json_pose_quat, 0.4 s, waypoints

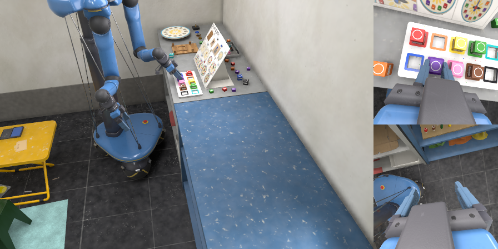R 259 -464 773, 40 16 -90, 38 -93 0, 94. L 445 20 816, 52 23 -82, 40 -92 0, 32. Base. Camera 972 -1713 1884, -21 74 -63, 97 24 -4
{"right": {"position": [0.259, -0.464, 0.773], "rotation": [0.043, -0.956, -0.187, -0.220], "gripper": 0.094}, "left": {"position": [0.445, 0.020, 0.816], "rotation": [0.061, -0.935, -0.194, -0.291], "gripper": 0.032}, "base": [0.000, 0.000, 0.000]}

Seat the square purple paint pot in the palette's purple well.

{"left": {"position": [0.446, 0.020, 0.813], "rotation": [0.061, -0.935, -0.194, -0.290], "gripper": 0.047}}
